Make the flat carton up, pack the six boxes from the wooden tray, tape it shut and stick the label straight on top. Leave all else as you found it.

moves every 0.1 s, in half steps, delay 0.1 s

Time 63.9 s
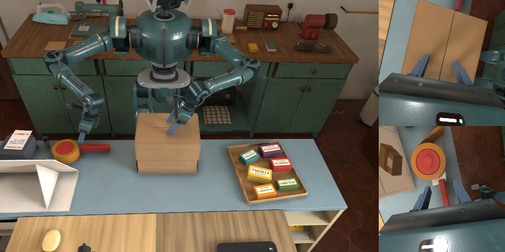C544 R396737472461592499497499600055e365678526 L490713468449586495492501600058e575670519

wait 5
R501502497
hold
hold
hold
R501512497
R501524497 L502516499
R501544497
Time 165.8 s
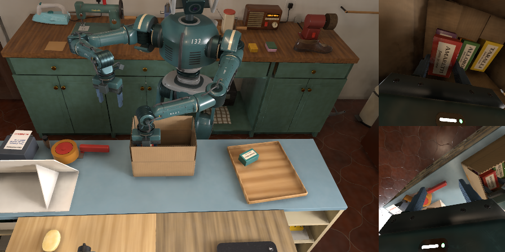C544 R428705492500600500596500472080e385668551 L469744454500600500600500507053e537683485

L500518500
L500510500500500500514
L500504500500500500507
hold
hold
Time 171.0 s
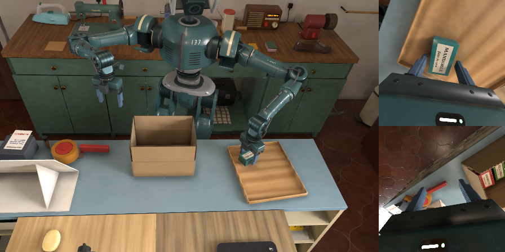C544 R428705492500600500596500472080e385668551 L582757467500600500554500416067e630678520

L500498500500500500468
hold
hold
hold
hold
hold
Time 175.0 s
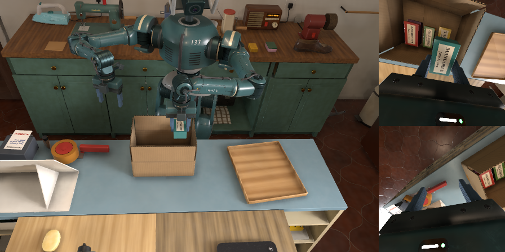C544 R428705492500600500596500472080e385669551 L502705456500600500600500506049e572665481

L502580506
L501594502
L500604500
L500604500
L500596500e499536503
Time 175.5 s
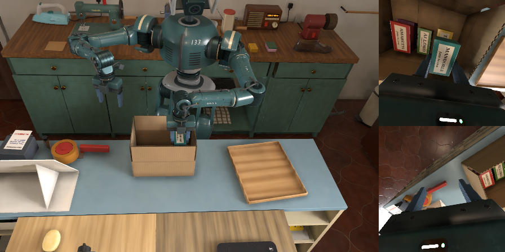C544 R428705492500600500596500472080e385669551 L503726458500600500600500507049e574675481

L502580499e497528502
L501556497
L500538500
L500520500
L500510500499500498515
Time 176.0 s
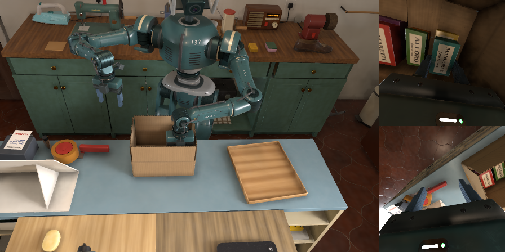C544 R428705492500600500596500472080e385669551 L503745457500600500600500507049e574683482

L500504500499500498506
L500502500500500500500
hold
hold
hold
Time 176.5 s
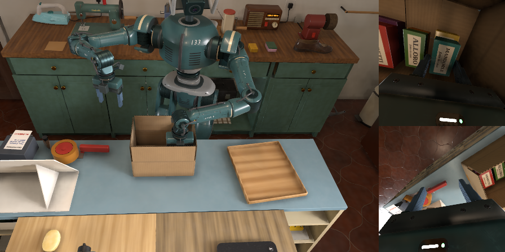C544 R428705492500600500596500472080e385669551 L503746457500600500600500507055e574684482

R499502498497494499500 L500490500
R497502495494488502460 L500476500
R494504492488476501460 L500452500
R494506487484466501460 L501428502
R493508486479460502460 L499402503
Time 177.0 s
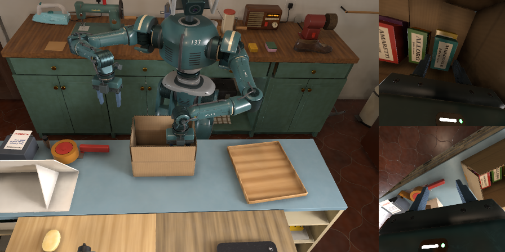C544 R427706490500600493599499488058e384670553 L503737457500600500600500507055e575680481

R493508486477456501460 L498388501
R493508486476454499460 L497384502500502500500e492444496
R494510484476454497460 L493392504497506499540e489444498
R494508484478454496500 L483414507493516500540e484454498
R494508484477454494500 L472438509488526501540e480466499
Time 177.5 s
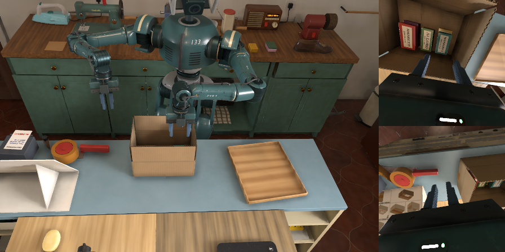C544 R426708486509596474596499529013e380673562 L501710458500600497600500502067e573667481

R494506484477454491500 L462462511482534502540e478474500
R497508488479454490500 L457478514479538502534
R498506487481454489500 L464486512484532501500
R499506488481454486500 L477490508491522501500
R499508488483454485500e497506517 L489498502496510501500
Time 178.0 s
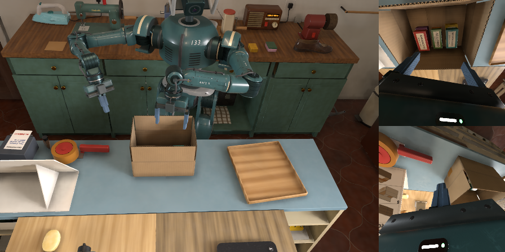C544 R425710483532588465575499566000e377677570 L493703461496599484597500474110e568663481

R498508489485454484500e500510507 L496500501
R499506491486454483500
R498508494488454482500
R498506494488456482500
R498504494488460482500
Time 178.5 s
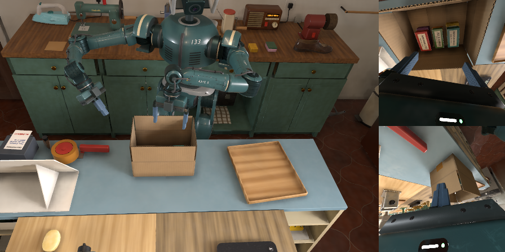C544 R425712481559577473543499590000e378681569 L492703461496598483596500473110e568662481

R501504497493468486500
R499502498496480491500
R500502500498490497500
R500500500
hold
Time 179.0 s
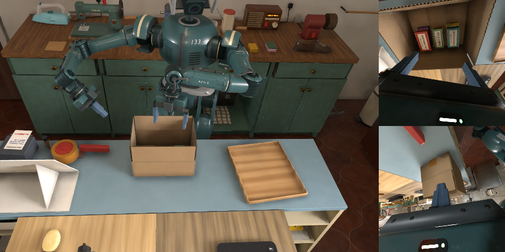C544 R425712480568571481527500596000e380684565 L492703461496598483596500473110e568662481

R500500500500500500500
R500500500
hold
B500500501
B501496508
B502489522
B503481538
B504474550
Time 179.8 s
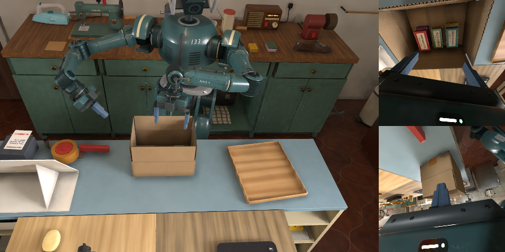C544 R426712477569571484523500597000e377684558 L494703461496598483597500477110e570662484

B505469559
B506468563
B506468563
B506471557
L500500500 B505476548
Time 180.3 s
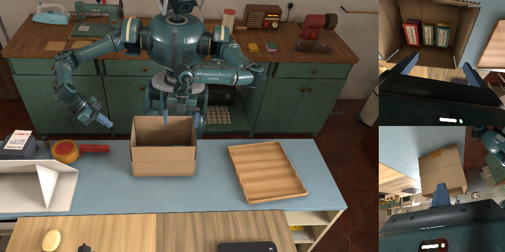C544 R434712464571571498503500600000e371684536 L504703461500598483600500496110e574662497

B503483535
B501490519
hold
hold
hold
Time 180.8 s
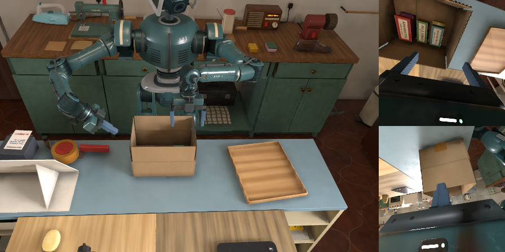C544 R440712457570571506492500600000e369684522 L509703462502598483600500507110e574662505

hold
hold
hold
R505506497 L502512496
R513514494 L503528493
R524530493 L503548491
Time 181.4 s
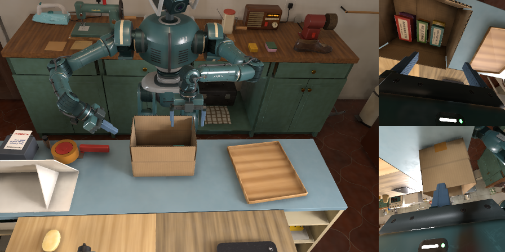C544 R440712457570571505493500600000e369684521 L510704461501598483600500507110e575662505

R533542495 L503562491
R535544498 L502564496
R534534501 L502556499
R535520503 L497536499
R537508502 L494520499
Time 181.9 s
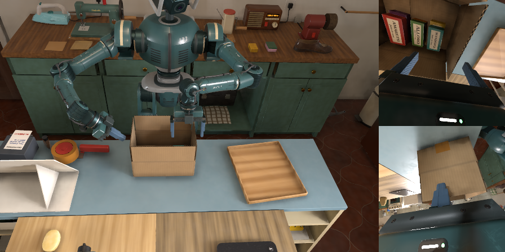C544 R449722456570571506493500600000e373689518 L510719460501599483600500507110e575671505

R537504502 L487506499
R540508502 L478502500
R540514502 L470500498
R538522503 L465502497
R535528503e512506489 L462504497
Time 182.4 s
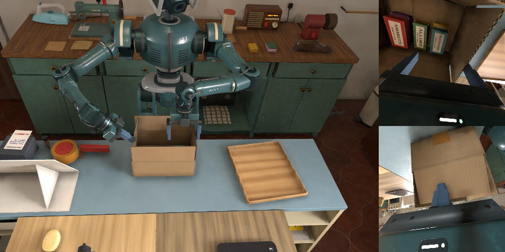C544 R457723456571571505493500600000e376690516 L506721460502598483600500507110e572671504

R530532502 L459508496e466494489
R521532503 L457514497e465496490
R514532503 L455520497e466508492
R508534502 L457526497
R506534501 L460532498
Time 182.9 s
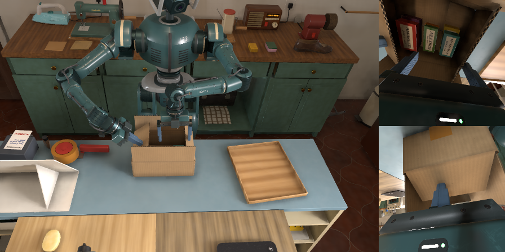C544 R465730457571570505493500600000e379693514 L495724459502599483600499507110e561672500

R501532502 L465536497
R498528501 L469542497
R496522501 L476544497
L482544498
R492508498 L487536499
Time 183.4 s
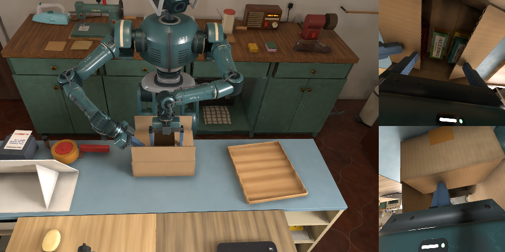C544 R466734457571570505493500600000e380695514 L489732458502598483600499507110e555676500

R486500500501500502540 L492526498
R470480498 L497516499
R457460497
R447448497
R446444502501500497500
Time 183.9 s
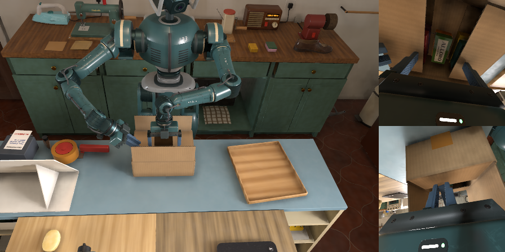C544 R460731457571571505493500600020e377693515 L487737458502598483600500507110e554679500

R454448521502500492500
R465458545502500484500
R478470568502500477500
R488476583503500472500
R495482590505500471500
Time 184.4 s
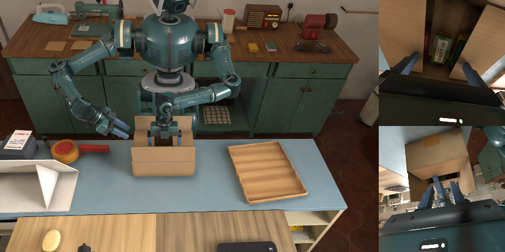C544 R449718467579561506493500600040e364689530 L487737458501598483600500507110e554679500

R501486585505500471500
R516498564503500476500e476488547
R531510539503498486500
R544518519501498494500
R550524510501500497500
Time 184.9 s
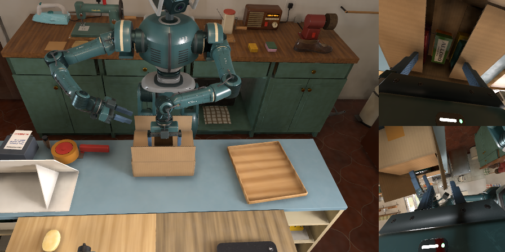C544 R453717484589544507493498600040e359688540 L487737458501598482600500507110e554679500

R545524503
R537520502500500500460
R527514501
R517508501
hold
